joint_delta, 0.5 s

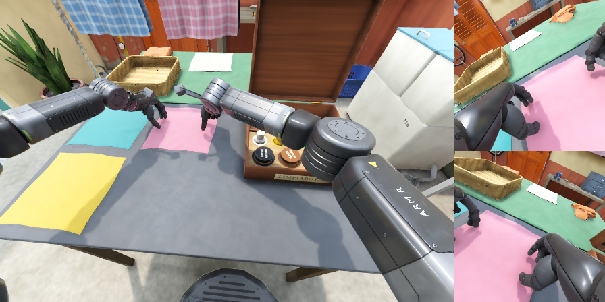R joints 90 -6 -87 51 55 -57 70, 656 145 835, -1 28 -96, 100 1 -1, 26, tips 15 19 124, 15 75 125, 7 44 74, -10 40 66, -21 39 59. L joints 95 53 -97 76 81 -41 32, 660 324 830, 4 -19 -98, -100 0 -4, 42, tips 15 -18 125, 24 -75 125, 6 -75 125, -10 -40 66, -21 -39 60. Torso joints 202. Base. Head 5 42. Camera 145 10 1282, 64 6 -77, 9 -100 -1

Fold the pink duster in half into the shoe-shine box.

R497499499498497503501501t500500500i500500500r500500500l501501499 L497497499501494502507501t500500500i500500500m500500500r500500500l500500500 B500500500
